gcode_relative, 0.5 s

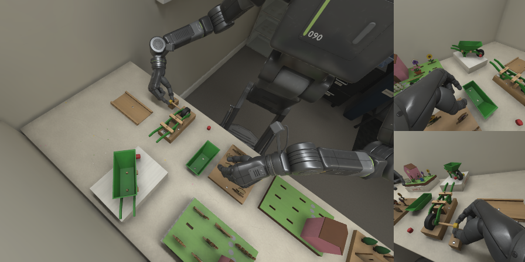R 243 -401 831, 13 75 -65, 99 -17 0, 5, tips 15 31 124, 16 57 126, 7 45 63, -10 43 56, -22 42 51. L 405 -80 910, -23 -51 -83, -91 41 0, 13, tips 15 -27 124, 16 -67 126, 6 -43 75, -10 -40 66, -21 -39 60. Base. Camera 649 -136 1457, -47 -13 -87, -48 87 13

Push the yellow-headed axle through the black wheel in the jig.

T1 G91 G1 X3.2 Y18.4 Z0.3 A0.0 B0.0 C0.0 S0.0
